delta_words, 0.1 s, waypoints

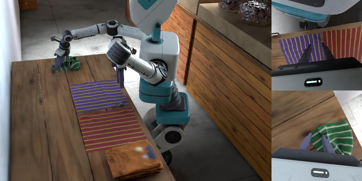R -480 1047 1925, -32 94 11, 32 0 95, 46. L -35 922 1530, 8 100 3, 31 0 -95, 45. Base. Camera 1864, 3 53 85, 100 -6 0

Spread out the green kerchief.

R down 5 tipaway 0 L right 0 B500500499
